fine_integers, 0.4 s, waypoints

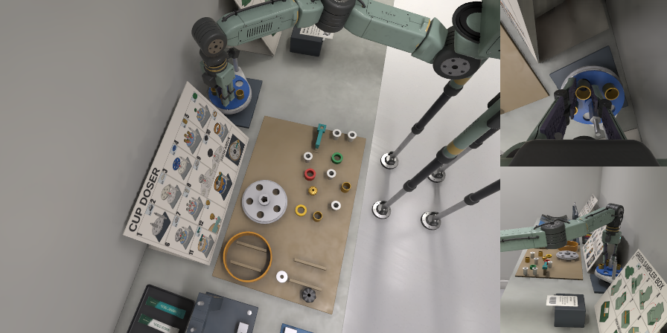R 848 226 111, 0 0 -100, 92 -39 0, 24. Base. Camera 537 753 961, 17 -35 -92, -95 -29 -7
84817,22558,11142,26132,17390,-26,2408,0,0,0

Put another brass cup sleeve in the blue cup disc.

84893,22515,10422,26133,17387,-27,1616,-9,18,1
